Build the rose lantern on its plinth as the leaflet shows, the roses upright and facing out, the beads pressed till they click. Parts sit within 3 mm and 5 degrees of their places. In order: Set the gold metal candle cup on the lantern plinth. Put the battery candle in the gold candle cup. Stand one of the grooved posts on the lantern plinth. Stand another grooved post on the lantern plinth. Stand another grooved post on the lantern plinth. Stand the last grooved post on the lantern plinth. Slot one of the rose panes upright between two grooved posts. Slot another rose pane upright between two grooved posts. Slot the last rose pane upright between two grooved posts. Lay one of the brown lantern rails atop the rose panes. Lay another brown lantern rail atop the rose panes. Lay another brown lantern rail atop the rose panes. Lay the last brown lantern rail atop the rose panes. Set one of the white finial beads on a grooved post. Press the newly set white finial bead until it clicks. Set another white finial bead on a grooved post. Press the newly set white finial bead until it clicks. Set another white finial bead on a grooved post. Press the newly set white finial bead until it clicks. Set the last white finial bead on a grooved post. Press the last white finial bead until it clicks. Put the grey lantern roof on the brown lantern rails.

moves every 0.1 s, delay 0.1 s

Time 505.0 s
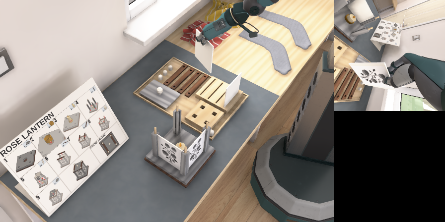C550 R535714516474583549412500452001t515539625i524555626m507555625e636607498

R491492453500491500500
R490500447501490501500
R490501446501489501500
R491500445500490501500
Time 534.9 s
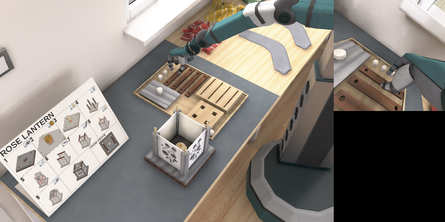C550 R509787551490599486420500560015t515526624i516567625m506543574e604683515

R500514501i499501500
R500514500t500505500i499496500
R500511500500500500500
R499507500i500495500
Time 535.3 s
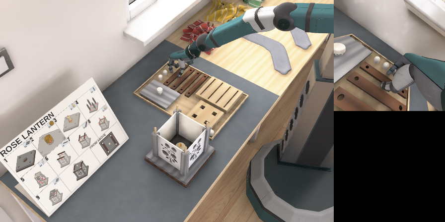C550 R509793551490599486420500561011t515529624i515565625m506543575e605690514

Rt500504500i501495500
Rt500501500i500498500
Rt501506498i501494498m500500498
Rt501511497i501491497m500500497
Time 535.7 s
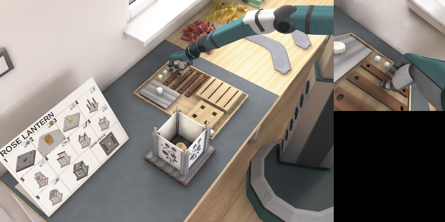C550 R509793552490599486420500561009t515529625i515563625m506543574e605691514

Rt501512497i501490497m500500497
Rt501513497m500500497
Rt501512497m500500497
Ri501490497m500500497
Rm500500497
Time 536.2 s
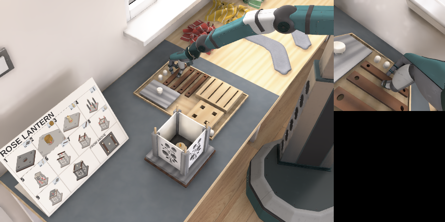C550 R509793551490599486420500561008t515530624i515562625m506544569e605691514

hold
R501499499t501509498i501492498m500500497
R501493497t501508498i501494498m500500497
R503484491500499500500t501505499i501496499m500500497
R507475482500498500500t501503499i501497499m500501499
